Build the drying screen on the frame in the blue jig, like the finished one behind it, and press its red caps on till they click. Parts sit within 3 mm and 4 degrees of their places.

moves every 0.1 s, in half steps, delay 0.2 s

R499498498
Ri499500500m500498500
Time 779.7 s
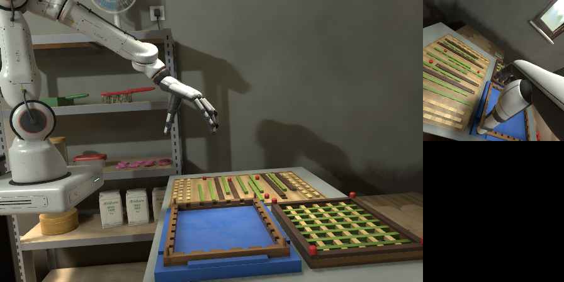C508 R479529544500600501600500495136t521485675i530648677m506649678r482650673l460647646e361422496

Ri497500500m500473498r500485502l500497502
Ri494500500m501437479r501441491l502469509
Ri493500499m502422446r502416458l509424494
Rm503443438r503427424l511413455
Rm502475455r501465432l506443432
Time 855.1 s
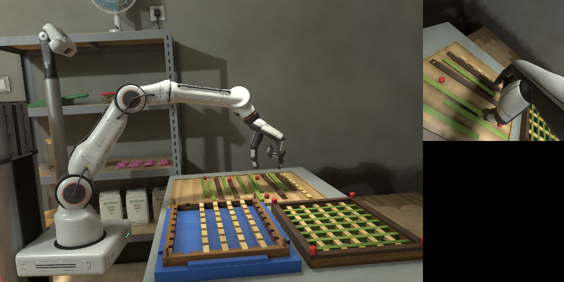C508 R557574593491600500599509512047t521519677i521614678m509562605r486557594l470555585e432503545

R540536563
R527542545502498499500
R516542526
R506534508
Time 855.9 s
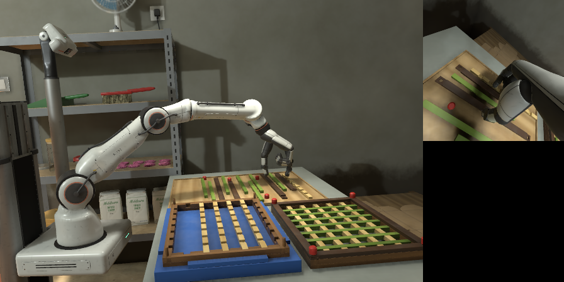C508 R565586607491600500599509513047t521519677i521614678m509562605r486557594l470555585e445519554

hold
hold
R497496497
hold
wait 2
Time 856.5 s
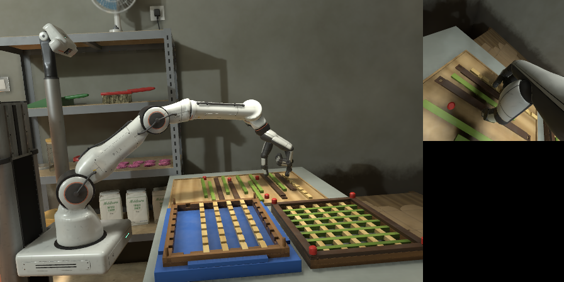C508 R565586606491600500599509513047t521519677i521614678m509562605r486557594l470555585e444519554

R496508498
R495516497
R495516497
R496508498
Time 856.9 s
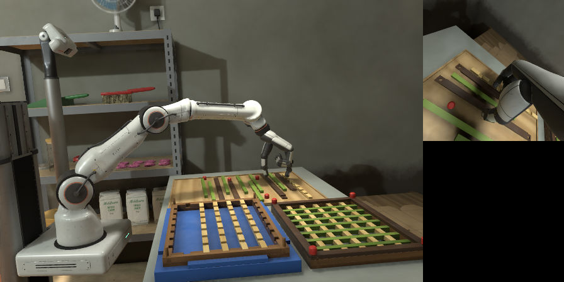C508 R565589606491600500599509513047t521519677i521614678m509562605r486557594l470555585e444519554

R490504498
R485500497
R482498497
R483496498
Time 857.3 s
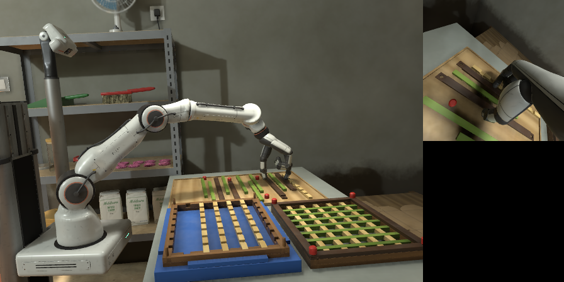C508 R563590606491600500599509513047t521519677i521614678m509562605r486557594l470555585e443517554

R490494498
R496490498
R499480498
R496472498
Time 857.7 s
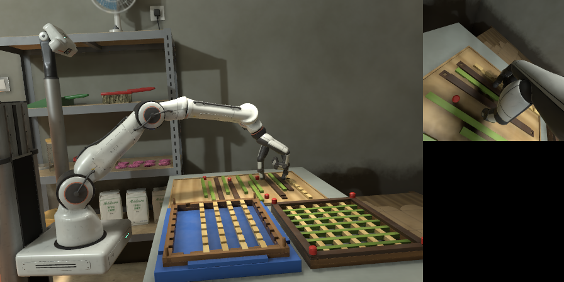C508 R561589606491600500599509513047t521519677i521614678m509562605r486557594l470555585e441514553

R496478498
hold
hold
hold
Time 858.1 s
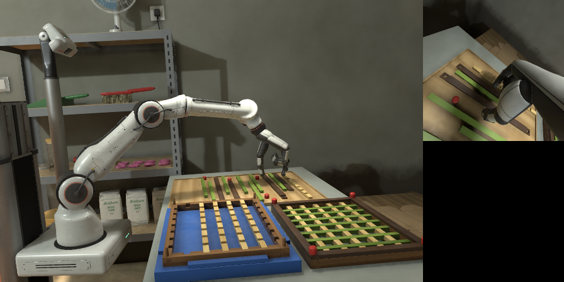C508 R561586606491600500599509513047t521519677i521614678m509562605r486557594l470555585e441514553

R503496495t500501499i500497497
R508498491t501506492i500492487
R512498490502502499500t502511483i502488479
R512498490t501508483i502490482
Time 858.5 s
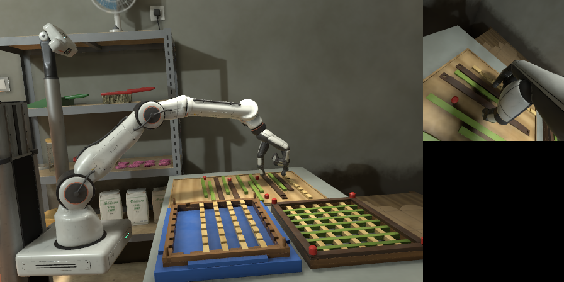C508 R563586605491600500599509513039t522524673i522607670m509562605r486557594l470555585e441515553

R514498488500502497500t499502492i502490491
R517498486499502496500t500504493i501490498
R520498483499502496500t501510495i501488500
R523498481502502496500t502511495i501495500
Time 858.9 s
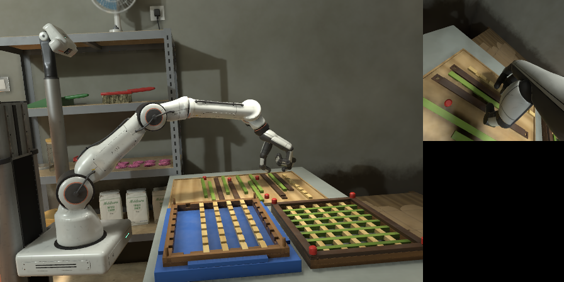C508 R567586603493600500599507512025t522532658i524594657m509562605r486557594l470555585e443517552

R527498480502502496500t502508498i501495500
R529498479501502494500t501506500i500497500
R530500480501504494500t500501500i500499500
R527502480501504494500t500499499i500497498m500500499r500501499l500500499
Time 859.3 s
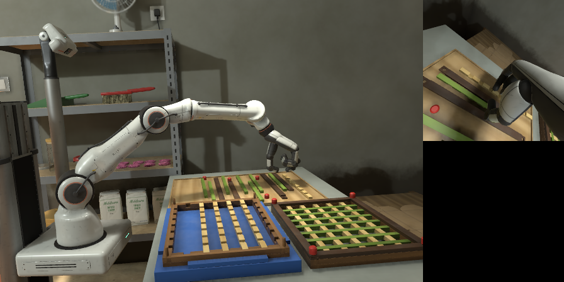C508 R573586598496600501599504510011t524542655i525587657m509562605r486557594l470555585e446520551

R526508481499502496500t500499500i500498500m500500501l501500500
R522510482499502496500t500505500
R515514487501502494500l500500501
R511514491501502494500t500503499i500498499m500501500
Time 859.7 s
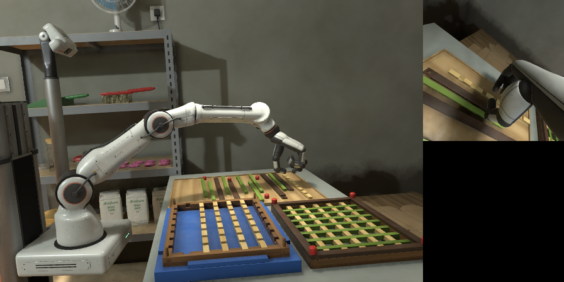C508 R579588595499600501600501508009t524544655i525586657m509561605r486557593l470555584e450524551

R506514492t501504499i501495498m500500497r500500497l500501498
R503516495500502497500t500499500i500499499m499500500r500500501l501500500
R500512497t500502500i500498499m500500499r500500499l501500499
R499510498t500500501i500503501m500500502r500500502l500499501
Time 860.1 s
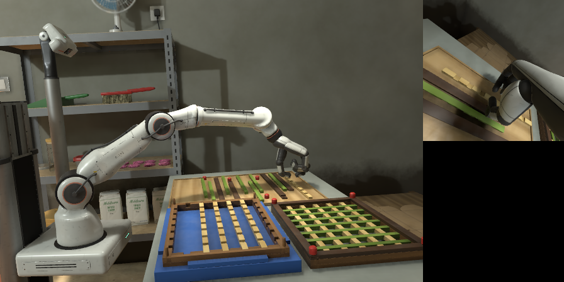C508 R581592594501600501600499507004t525547654i526583656m509562604r486558592l470556583e450524550

Ri500502501
Rl500500501
hold
hold
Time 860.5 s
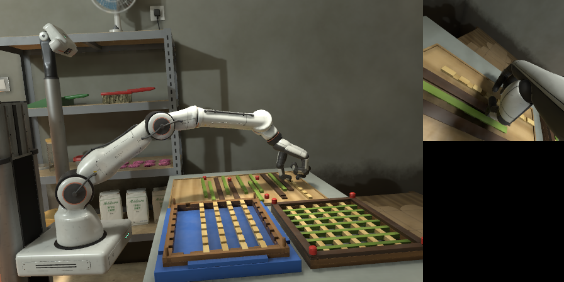C508 R581593594502600501600498506005t525547655i526586657m509562605r486557594l470555585e450524550

R497506497
R497514497
R499516498
R499514498
hold
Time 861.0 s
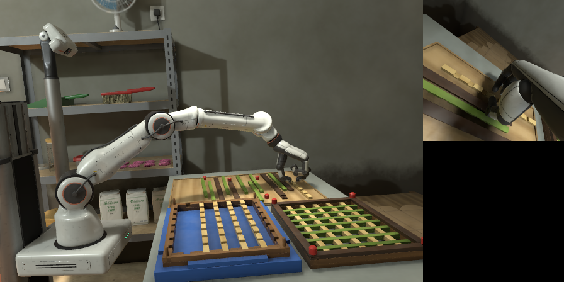C508 R581596594502600501600498506005t525547655i526586657m509562605r486558594l470555585e450524550

hold
Rt500503500i500497500
Rt500505500i500495500
Ri500495500
Rt500504500i501495500
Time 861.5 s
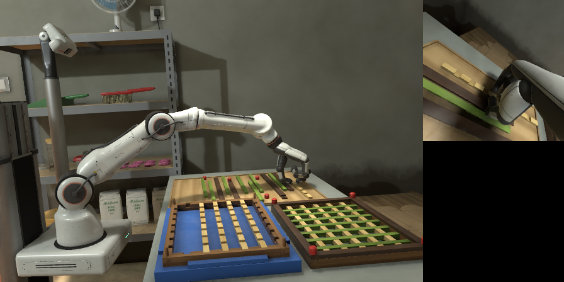C508 R581597594501600501600499506001t525550654i526584657m509562605r486558594l470555585e450525550

Rt500499500i500499500
Rt500501498i500497498m500500498r500500498l500500499
Rt500502498i500497497m500500496r500500496l501500497
Rt500504498i501496498m500499495r500500496l501500496
Rm500500495r500500496l501501496
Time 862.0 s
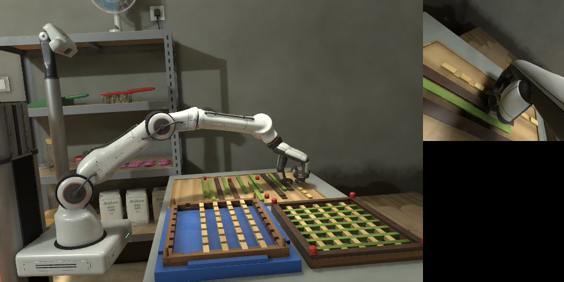C508 R581597594501600501600498506000t525551654i526581656m509562603r486558591l470555583e450525550

Rt501505498i501495498m500500495r500500496l500501496
Rt501506498m500500496r500500496
R499496498i501494498m500500496r500501496l500501497
R499482498t501507497i501494497m500500496r500501496l500501497
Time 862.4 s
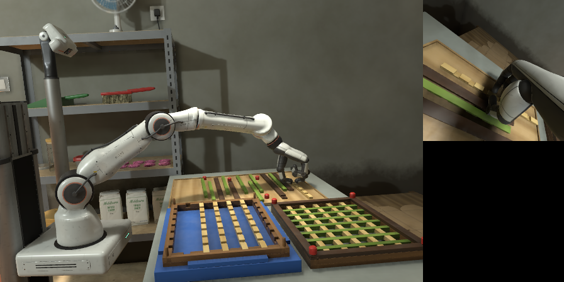C508 R581597594502600501600498506000t525551654i526581656m509561597r486557587l470556579e450524550

R497462497
R492442491500500497500t501509496i501493496m500501496r499501497l500501497
R482430481
R465428461m500501497r499501497l500501497
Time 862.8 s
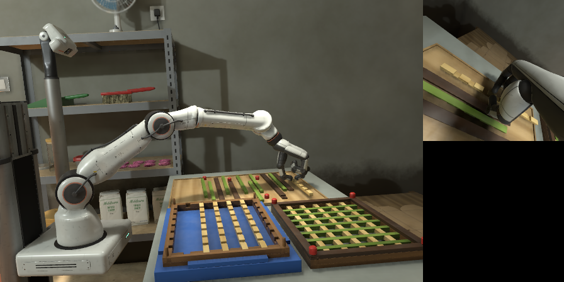C508 R581590593502600501600498506000t525551655i526580657m509562593r486558583l469558575e449522550

R447438443499500498500m500502498r500502498l500501498
R436454429
R429470424502500499500
R427486418r499501499
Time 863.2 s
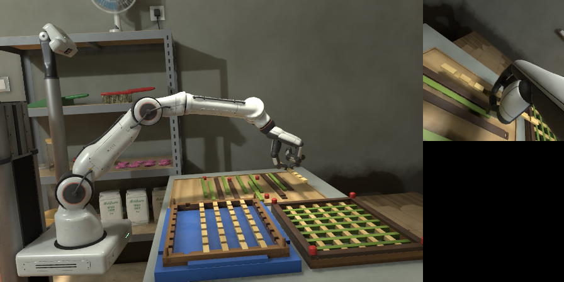C508 R569576580505600501600495506000t525551655i526580657m509564589r486560580l469559573e436506543

R422492416500500500500
R425496419499500498500
R424498418
R424498418498500501500
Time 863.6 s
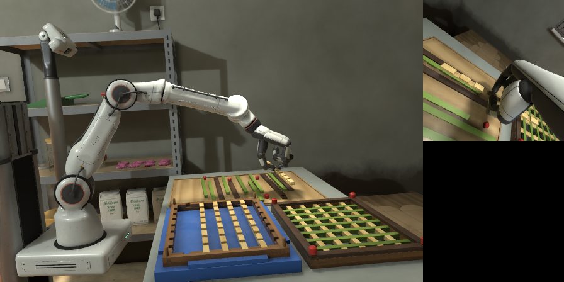C508 R555575564507600501600493506000t525551655i526580657m509564589r485561580l468559572e418493534

R425498416498500501500
R425500416500500500500
R427498418500500500500
R425498416
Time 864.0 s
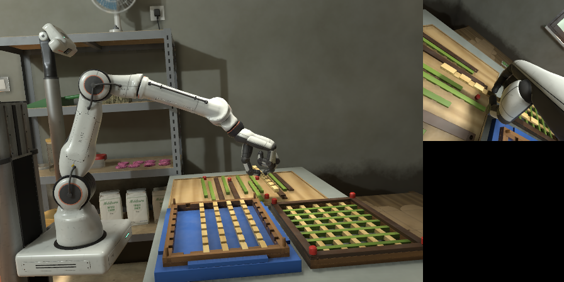C508 R539575546509600501599491506000t525551655i526581657m509564589r485561580l468559572e401486527

R424498418498500501500
R424500418500500500500
R428498420499500498500
R428498420
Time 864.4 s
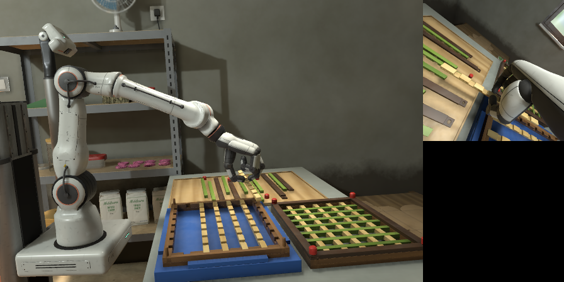C508 R520575525511599502599489506000t525551655i526581657m509564589r485561580l468559572e385483525

R428498420498500501500
R427500418500500500500
R427500418
R427500418498500501500
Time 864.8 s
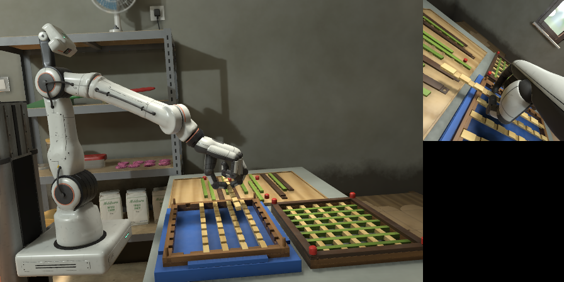C508 R504575508514599501599486506000t525551655i526580657m509564589r485561580l468559572e371484527

R429500418498500501500
R429504418500500500500
R432508421
R438516432498500501500
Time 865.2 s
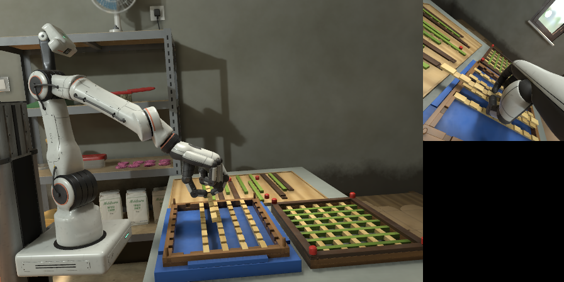C508 R491576492515599501599485506000t525551655i526580657m509564589r485561580l468559572e364485534

R451520444498500501500
R469526463
R485528479
R494520492
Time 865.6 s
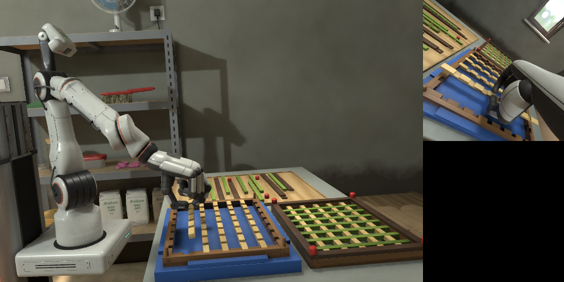C508 R480580480516599501598484506000t525551655i526580657m509564589r485561580l468559572e366485537

hold
R502498499500500500500
hold
hold
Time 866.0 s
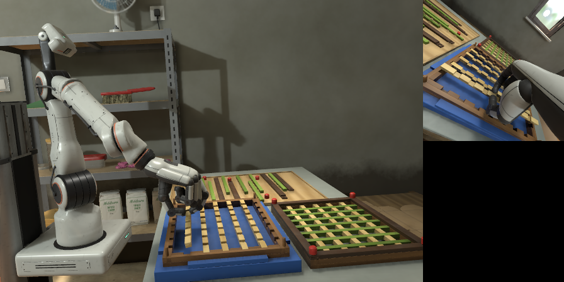C508 R479583479516599501599484506000t525551655i526580657m509564589r485561580l468559572e367485536

hold
hold
R498500501
R500502503
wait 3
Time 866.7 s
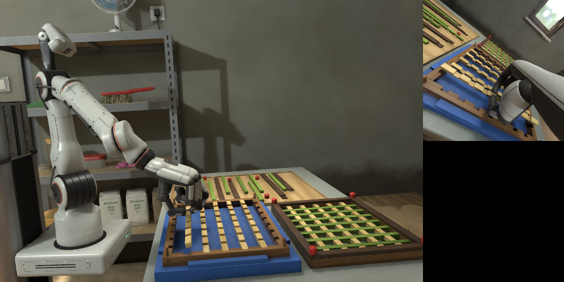C508 R479583479515599501599484506000t525551655i526580657m509564589r485561580l468559572e367485536

R500506497501500504500
R502514496501502507500
R502516499
R498510501500500503500
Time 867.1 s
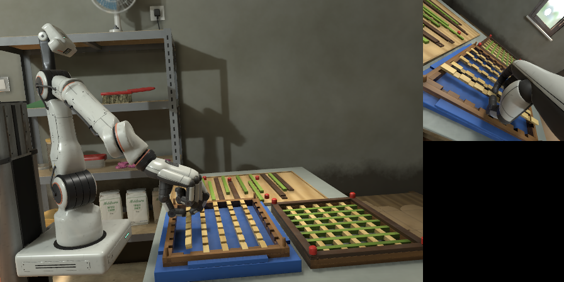C508 R479585479513599501599487505000t525551655i526580657m509564589r485561580l468559572e369484535

R496506501
R494502499
R493502498
R493502498
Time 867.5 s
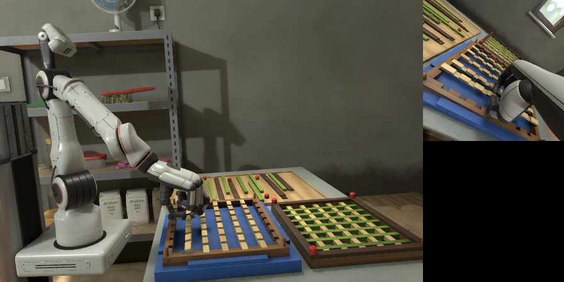C508 R478586479511599501599489505000t525551655i526581656m509564589r485561580l468559572e369484534

R497502500
R500502500
R501504502501500507500
R503506500499500514500
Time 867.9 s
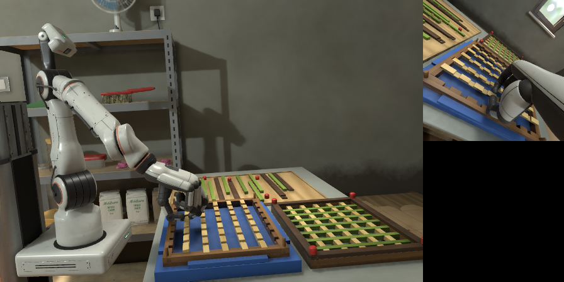C508 R478587479511599501599489505000t525551655i526581657m509564589r485561580l468559572e369484535

R504508499498500517500
R504508499498500517500
R503506500499500511500
hold
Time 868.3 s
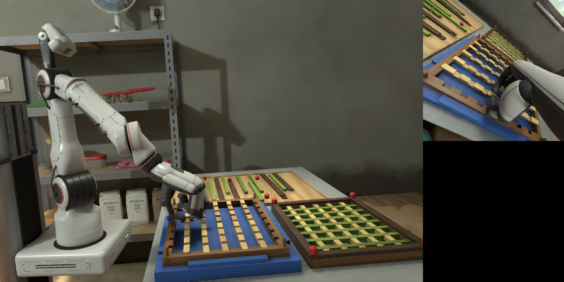C508 R478589479499600501600501505000t525551655i526581657m509564589r485561580l468559572e372484531

hold
Rt501507497i501495498
Rt500502499i500498499
Rt500499500i500501500
Rt500498500
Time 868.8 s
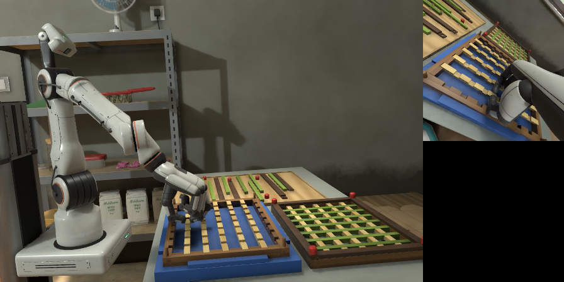C508 R478589479498600501600502505000t525551655i526581657m509564589r485561580l468559572e372484530

R500498500t500497500i500503500
R500494500t500497500i500503500
R500482500t500497500i499504500m500499502r500499502l500499502
R502470506t500499500m500499508r500498506l500500504
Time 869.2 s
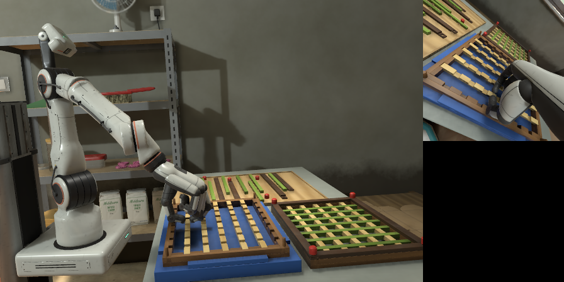C508 R478589479498600500600502505003t524549655i526583657m509564589r485561580l468559572e372484531

R509462524m500497511r500498505l501498504
R518460547m500498511r500498509l502497508
R526466572m499500507l501498505
R530474587m499500503r500499507l500500504
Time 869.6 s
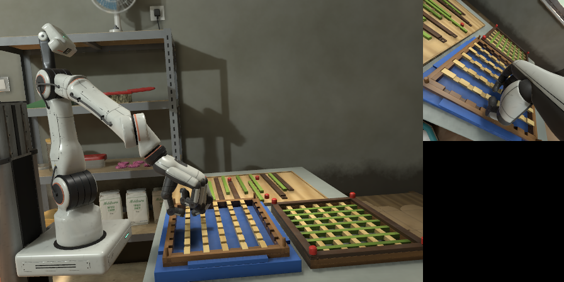C508 R480582482498600500600502505005t524547655i525586657m509562598r485559585l469558576e368484533

R534482594m500501503r500500503l501500502
R537488597500498497500r500500503l501500502
R538494599l501500502
R538496599l500500502
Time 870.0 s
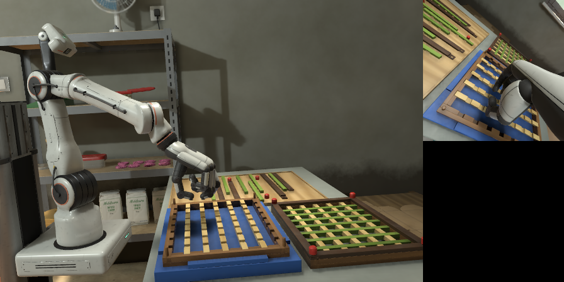C508 R488577505498600500600502505005t524548655i525586657m509562604r486557593l470556582e362485531

R538498599
R538500599l501499501
R537500597
R536498600502500496500
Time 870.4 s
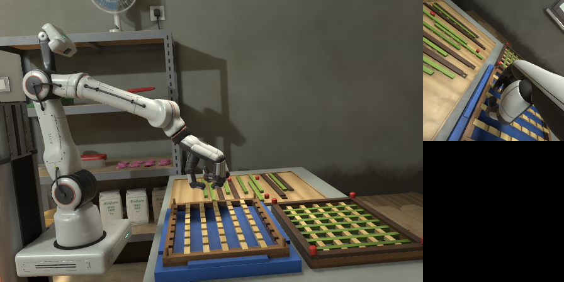C508 R495576524498600500600502505005t524548655i525586657m509562605r486557594l469556584e365484526

R536500600
R538500599
R539502600
R537502597
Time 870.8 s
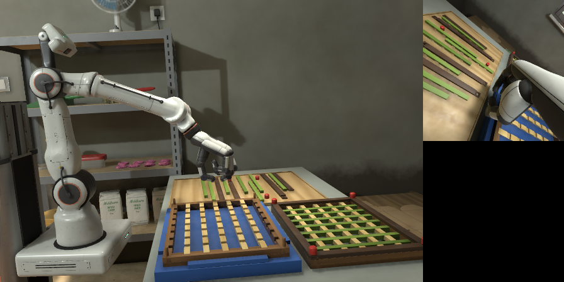C508 R503576546499600499600501505005t524548655i525586657m509562605r486557594l470555584e374483524

R537500597503498497500
R535500596
R537502597
R537504597
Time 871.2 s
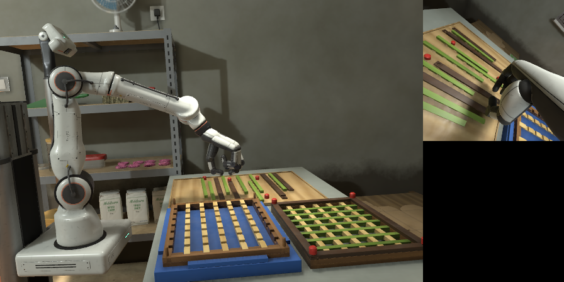C508 R511576568499600500600501506005t524548655i525586657m509562605r486557594l470555584e387484528

R535510596502500496500
R535516596
R535524593
R533534587
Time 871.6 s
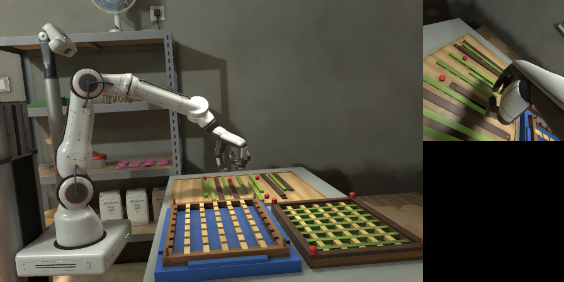C508 R520579593500600500600500506005t524548655i525586657m509562605r486557594l470555584e400486537

R525544565
R517550543
R508548522
R502538506
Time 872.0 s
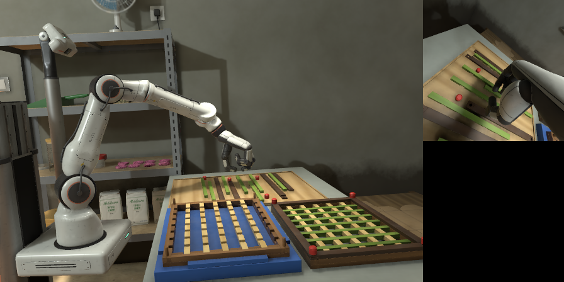C508 R526587607500600500600500506005t524548655i525586657m509562605r486557594l470555584e411492546

R500520497
hold
hold
hold
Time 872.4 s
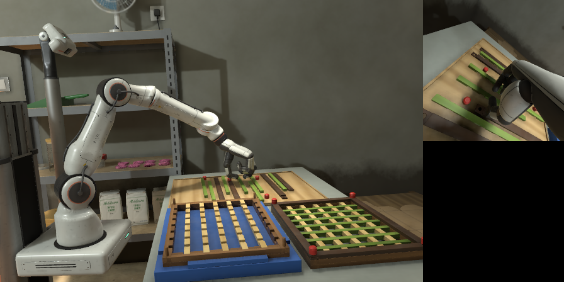C508 R526594610501600500600499506005t524548655i525586657m509562605r486557594l470555584e413493548

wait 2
R497496497
hold
R497496497
hold
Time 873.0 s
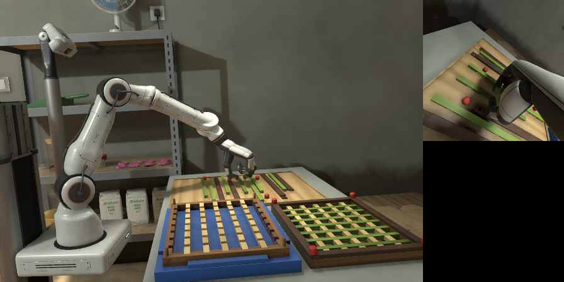C508 R526593609501600501600499506005t524548655i525586657m509562605r486557594l470555584e413493547

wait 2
R499506498
R499514496500500497500
R499518496
R499514498
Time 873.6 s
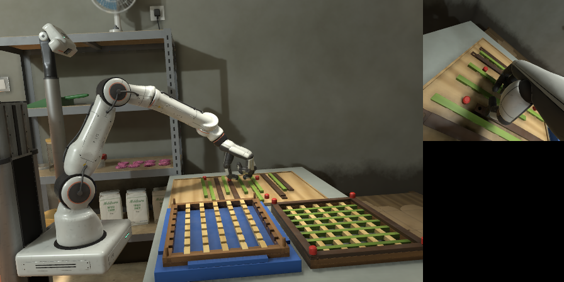C508 R526596609502600501600498506005t524548655i525586657m509562605r486557594l470555584e413493548

hold
hold
hold
Rt500503500i500498500
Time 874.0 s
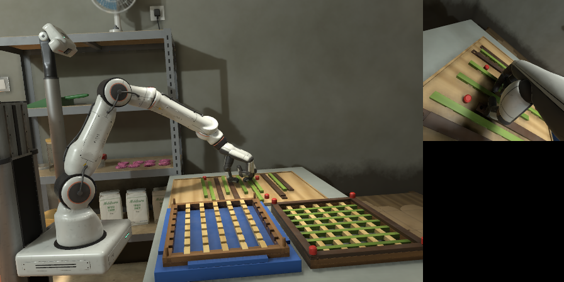C508 R527597609502600501600498506005t524548655i525586656m509562605r486557594l470555584e413493548

Rt500505500i501495500
hold
Rt500504500i501495500
Rt500498500i499500500
Rt500501499i500498499m500500499r500500499l500500499
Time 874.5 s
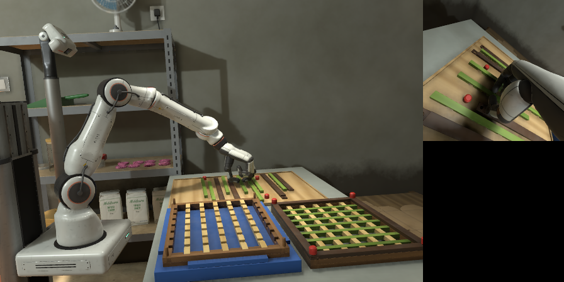C508 R527597609502600501600498506000t524552655i526582657m509562605r486557594l470555584e413493548

Rt500502498i500497498m500500496r500500496l500501497
Rt501504498i501496498m500499495l501500496
Rm500500495r500500496l501501496
R499498498m500500496r500500496l501501497
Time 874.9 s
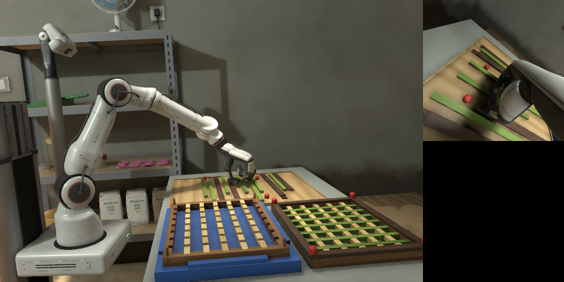C508 R527597609502600501600498506000t524551654i526581656m509562602r486557591l470556582e413493548

Rt500505498i500495498m500500496r500500496l500501497
R499496498m500500496r500501496l500501497
R499482498t501506498i501494498m500500496r500501496l500501497
R497464497
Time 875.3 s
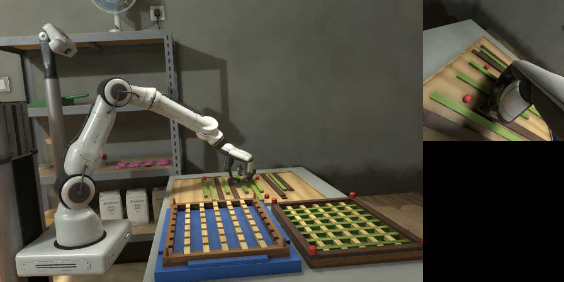C508 R527597609502600501600498506000t524551655i526581656m510562596r486557587l470557578e413493548

R498446491500506500500t501508497i501493497m500501496r500501496l500501497
R496436480500512500500
R493432457499518498500
R489434431499524498500i501492496m500501498r500502498l500501498
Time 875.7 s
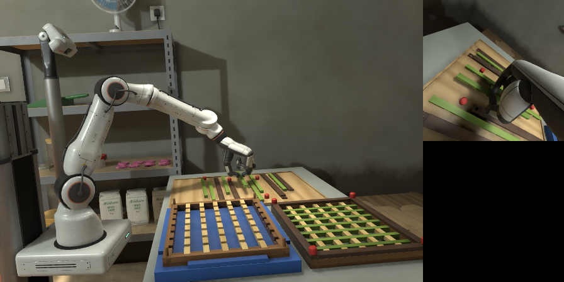C508 R526585606502600501600498500000t524551655i526581657m510563591r486558582l469558574e410491546

R490452412499526498500
R486468402499526498500
R486482395499528498500m500500499r499502499
R486490395499528498500
